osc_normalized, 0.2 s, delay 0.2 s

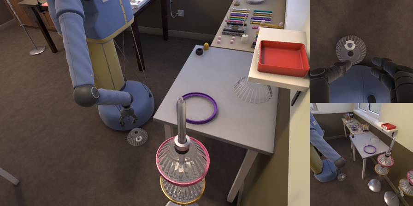R 257 -266 227, -8 -8 -99, -73 -68 11, 50, tips 0 -37 177, 15 36 178, -15 35 178. Base. Camera 1082 -972 1500, -42 56 -71, 85 51 -10

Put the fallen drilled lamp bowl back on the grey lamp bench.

[0.004, -0.001, -0.118, 0.000, 0.000, 0.000, 0.35, 0.000, 0.000, 0.000, 0.000, 0.000, 0.000, 0.000, 0.000, 0.000, 0.000, 0.000, 0.000]
